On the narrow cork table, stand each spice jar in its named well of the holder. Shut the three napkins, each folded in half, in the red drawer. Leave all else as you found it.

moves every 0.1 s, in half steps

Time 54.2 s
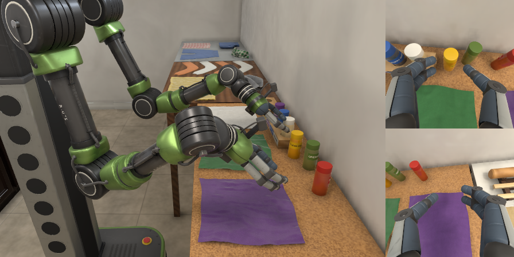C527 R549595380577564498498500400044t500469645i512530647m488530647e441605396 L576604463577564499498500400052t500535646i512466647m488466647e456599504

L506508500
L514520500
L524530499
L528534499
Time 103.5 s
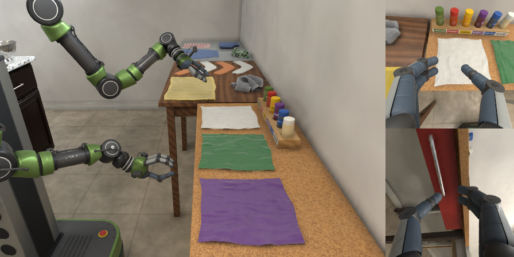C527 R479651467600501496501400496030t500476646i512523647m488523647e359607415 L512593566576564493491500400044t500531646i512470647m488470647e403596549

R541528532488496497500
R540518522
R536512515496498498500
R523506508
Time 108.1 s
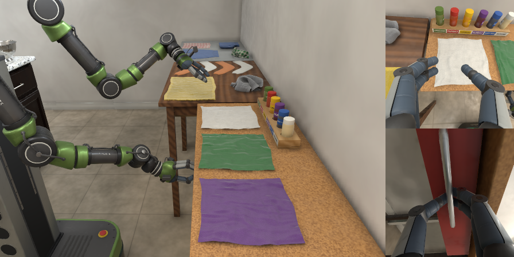C527 R504658471600500498500400501000t500495642i512502645m488503644e382604430 L513594566576564493491500400044t500531646i512470647m488470647e403596549

Rt500522487i500483491m500485492
hold
hold
hold
R482498500
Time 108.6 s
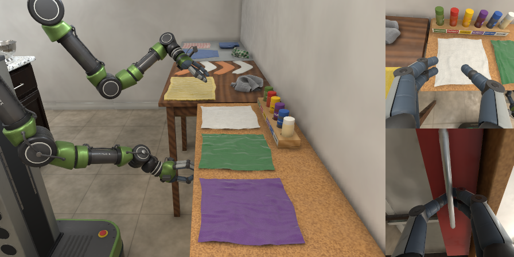C527 R504658471600500498500400501000t500495643i512502645m488503644e382604430 L513594566576564493491500400044t500531646i512470647m488470647e403596549

R476498500
R470498499
R464498499
R460498500
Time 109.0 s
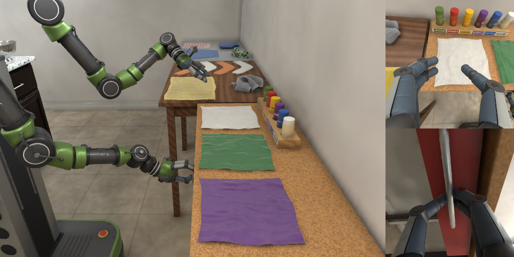C527 R502658471600500498500400501000t500495643i512502645m488503644e380604429 L513594566576564493491500400044t500531646i512470647m488470647e403596549

R456498500
R452498501
R448498501
R444498499
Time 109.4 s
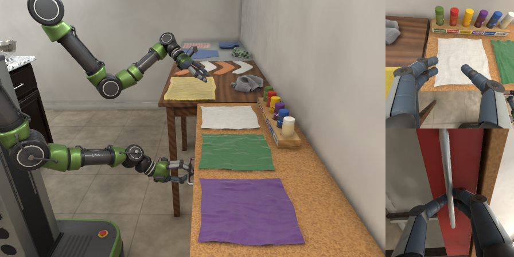C527 R496658471600500498500400500000t500496643i512502645m488503644e375606426 L513594566576564493491500400044t500531646i512470647m488470647e403596549

R440498500
R436498500
R432498501
R430498501
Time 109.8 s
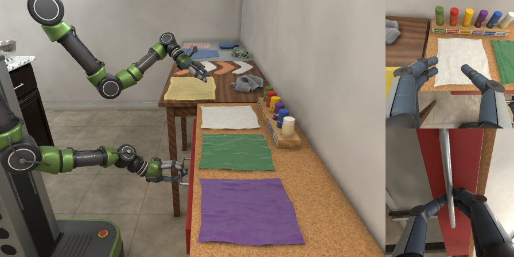C527 R489658471600500498500400501000t500496643i512502645m488503644e370606424 L513594566576564493491500400044t500531646i512470647m488470647e403596549

R428498501
R428498501
R426498501i500482490m500484491
R428498501
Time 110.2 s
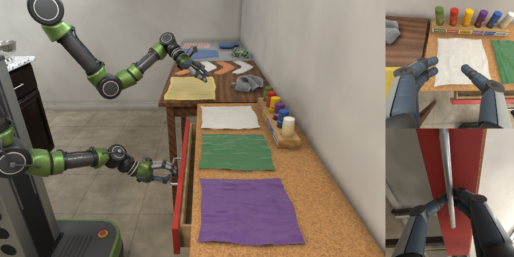C527 R479658471600500498500400500000t500496643i512502645m488503644e363607418 L513594566576564493491500400044t500531646i512470647m488470647e403596549

R428498501
R432498501
R434498500
R436498502
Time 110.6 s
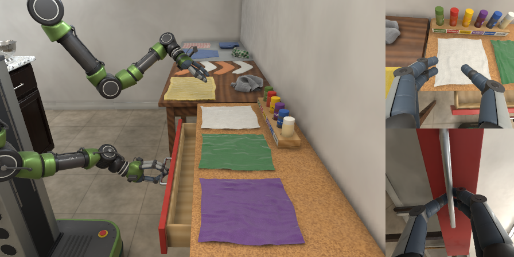C527 R471658471600500498500400501000t500496643i512502645m488503644e360607415 L513593566576564493491500400044t500531646i512470647m488470647e403596549

R438498502
R440498502
R444498501
R446498501
